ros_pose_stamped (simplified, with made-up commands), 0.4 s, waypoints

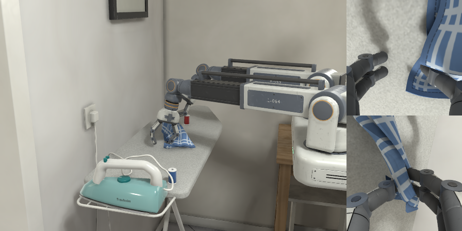R 675 -249 976, 52 40 -76, 72 28 64, 1, tips 0 -9 144, 12 10 146, -12 9 146. L 672 -79 904, 23 9 -97, -89 -39 -25, 44, tips 0 31 145, 12 -30 147, -12 -30 147. Camera 209 1355 1451, 27 -92 -28, -96 -28 0
right_pose: {position: {x: 0.6749, y: -0.2488, z: 0.9758}, orientation: {x: 0.505, y: 0.790, z: 0.327, w: 0.119}}
right_gripper: {position: 0.0013}
right_thumb: {thumb_x: 0.0000, thumb_y: -0.0088, thumb_z: 0.1439}
right_index: {index_x: 0.0115, index_y: 0.0098, index_z: 0.1457}
right_middle: {middle_x: -0.0115, middle_y: 0.0094, middle_z: 0.1457}
left_pose: {position: {x: 0.6724, y: -0.0794, z: 0.9044}, orientation: {x: -0.832, y: 0.541, z: -0.070, w: 0.103}}
left_gripper: {position: 0.0441}
left_thumb: {thumb_x: 0.0000, thumb_y: 0.0310, thumb_z: 0.1453}
left_index: {index_x: 0.0115, index_y: -0.0302, index_z: 0.1467}
left_middle: {middle_x: -0.0115, middle_y: -0.0303, middle_z: 0.1465}

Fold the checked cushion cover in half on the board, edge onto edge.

right_pose: {position: {x: 0.6799, y: -0.2499, z: 0.9758}, orientation: {x: 0.492, y: 0.791, z: 0.341, w: 0.126}}
right_gripper: {position: 0.0000}
right_thumb: {thumb_x: 0.0000, thumb_y: 0.0022, thumb_z: 0.1387}
right_index: {index_x: 0.0115, index_y: 0.0005, index_z: 0.1420}
right_middle: {middle_x: -0.0115, middle_y: 0.0000, middle_z: 0.1417}
left_pose: {position: {x: 0.6723, y: -0.0779, z: 0.9027}, orientation: {x: -0.831, y: 0.542, z: -0.070, w: 0.105}}
left_gripper: {position: 0.0460}
left_thumb: {thumb_x: 0.0000, thumb_y: 0.0326, thumb_z: 0.1463}
left_index: {index_x: 0.0115, index_y: -0.0300, index_z: 0.1466}
left_middle: {middle_x: -0.0115, middle_y: -0.0300, middle_z: 0.1465}
